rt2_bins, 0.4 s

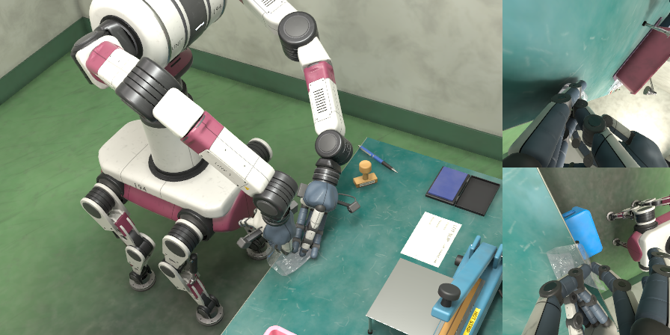R 603 -313 51, -20 17 -97, -93 28 24, 0, tips 0 -2 144, 23 92 137, 0 12 151, -23 92 137. L 659 -273 38, 13 -84 -53, 53 -39 75, 0, tips 0 -16 145, 23 -9 155, 0 -25 158, -23 -10 155. Camera 1226 -1113 1268, -46 56 -69, 83 54 -12

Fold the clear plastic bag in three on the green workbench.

0 129 128 128 130 130 128 255 128 128 128 128 129 128 128 128 128 128 129 128 128 128 128 128 128 128 255 128 128 128 128 128 128 128 128 128 128 128 128
